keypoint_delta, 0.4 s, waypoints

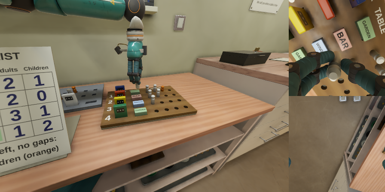R 284 -234 -82, 0 100 0, -70 0 72, 126, tips 0 -75 146, 12 74 147, -12 74 147. L -31 152 396, 1 100 -1, 28 1 96, 8, tips 0 13 145, 12 -11 146, -12 -13 146. Base. Head 46 30. Camera 1061, 0 51 86, 100 0 0

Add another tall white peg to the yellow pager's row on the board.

R500500500500501500500501500 L593521490499501492503501507t500494497i500504498m500507497 B500500500
